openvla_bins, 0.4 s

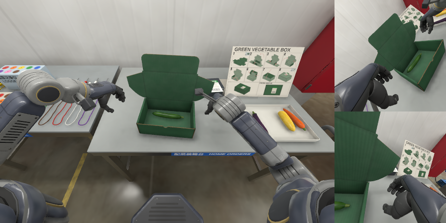R 202 -14 615, -14 43 89, 52 -73 44, 34, tips 15 22 124, 21 72 125, 4 72 125, -13 73 121, -28 75 109. L -207 -29 515, 9 52 85, -52 75 -40, 45, tips 15 -17 124, 21 -77 125, 4 -76 125, -13 -77 121, -28 -79 110. Base. Head 0 50. Camera 589, 0 -64 -77

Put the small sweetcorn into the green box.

204 136 124 123 152 165 92 128 128 128 128 128 128 128 128 128 128 128 128 128 128 128 128 128 128 128 128 128 118 128 128 128 128 128 128 128 128 128 128 128 128 128 128 128 128 128 128 128 128
